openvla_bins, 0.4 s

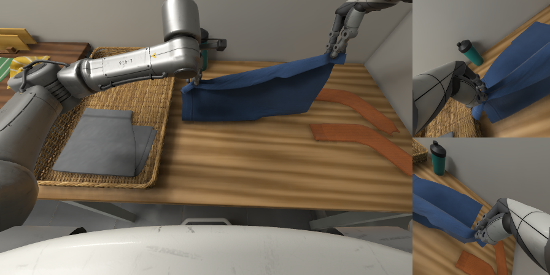R 343 -234 480, 0 69 72, 1 -72 69, 0, tips 17 40 135, 26 54 136, 10 56 136, -11 52 132. L -33 -191 591, 1 61 79, 0 79 -61, 0, tips 17 -42 134, 26 -58 136, 6 -58 136, -11 -51 131. Base. Head 0 58. Camera 1346, 0 -53 -85

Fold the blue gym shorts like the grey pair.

128 127 131 128 128 128 0 128 128 128 128 128 128 128 128 128 128 128 128 128 128 129 128 128 128 0 128 128 128 128 128 128 128 128 128 128 128 128 128 128 128 128 128
